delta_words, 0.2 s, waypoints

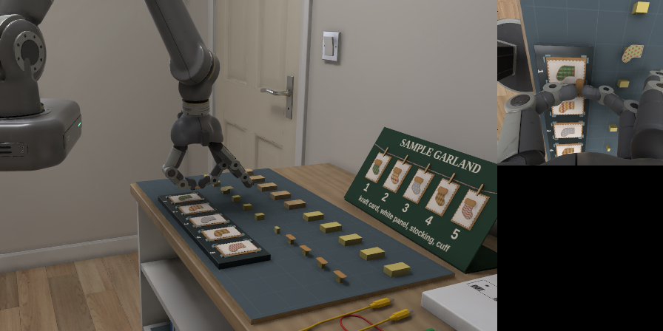R -108 373 1169, 1 99 13, 92 -6 40, 5, tips 0 -16 158, 30 113 166, 0 12 161, -30 114 166. Base. Camera 427, 1 26 96, 100 -2 0

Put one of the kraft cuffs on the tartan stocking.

R left 16 down 11 away 14 tipaway 0 close 5t500502499i500505496m500496498r500500500 B500500500
